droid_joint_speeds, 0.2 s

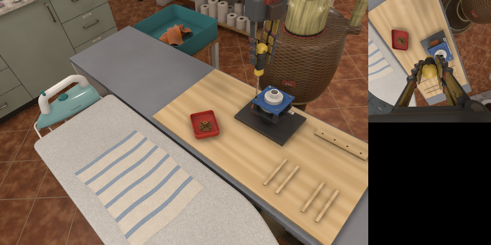R joints 9 0 23 92 0 65 -55, 547 -81 291, 0 1 -100, -71 70 1, 31. Torso joints 243. Camera 1192 33 747, -56 -35 -75, -41 90 -12

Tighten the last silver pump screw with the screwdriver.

[-0.01, 0.01, 0.01, -0.01, 0.01, -0.02, -2.18, 0.84, 0.000]
